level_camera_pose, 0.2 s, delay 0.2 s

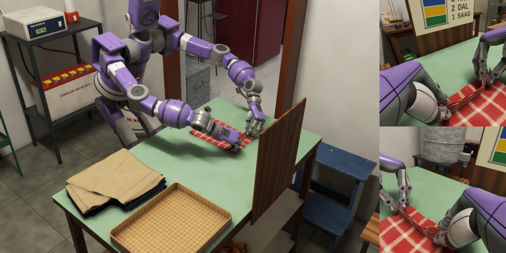R 176 936 1310, 24 88 42, 93 -8 -37, 0, tips 17 40 125, 21 53 126, 5 53 126, -13 47 122. L 253 936 1399, -38 88 -29, -50 7 86, 0, tips 15 -38 125, 21 -53 126, 2 -51 126, -12 -47 122. Base. Camera 1766, -1 54 84, 100 2 0
R544734577524588542593492463000t500500500i500500500m500500500r500500500 L563734600462588471450507586000t500500500i500500500m500500500r500500500 B500500500

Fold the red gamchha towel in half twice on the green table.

R544734577524588542593492463021t499486499i500514499m498515500r500521500 L563734600462588471450507586020t501512500i499485500m501484500r500480500
